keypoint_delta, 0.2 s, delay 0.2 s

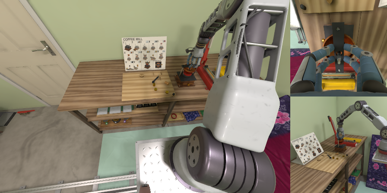R 376 491 667, -1 100 -1, -10 1 99, 20, tips 18 -17 146, 18 19 147, -18 20 146, -18 -17 146. Base. Head -6 54. Camera 672, 0 81 58, 100 0 0

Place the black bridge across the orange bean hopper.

R500510500499501515502500486t500515493i500476490m500478491r500522490 B500500500 E500500
